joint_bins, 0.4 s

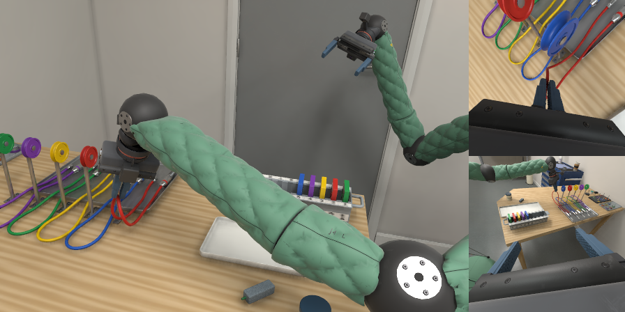R joints 9 46 42 126 -78 95 -41, 540 -524 321, 59 68 -44, 81 -49 33, 110. L joints 73 10 -54 56 -127 81 -36, 1090 0 122, 37 -20 -91, -89 -34 -29, 5. Torso joints 602. Camera 819 685 549, 3 -90 -43, -100 -5 4

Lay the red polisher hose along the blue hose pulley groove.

128 128 128 128 128 128 128 255 139 125 118 132 136 135 79 1 128
